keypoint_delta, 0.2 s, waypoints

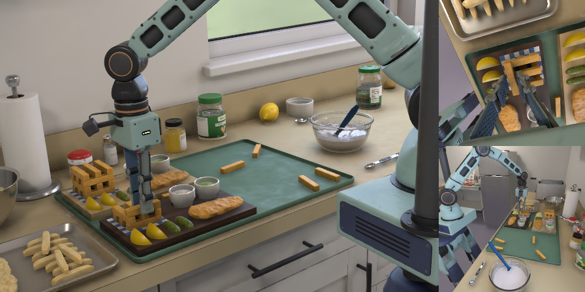R -180 468 1083, 0 100 0, -59 0 81, 23. Base. Camera 541, -2 32 95, 100 6 0

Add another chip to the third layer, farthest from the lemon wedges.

R500491500504500494496500506
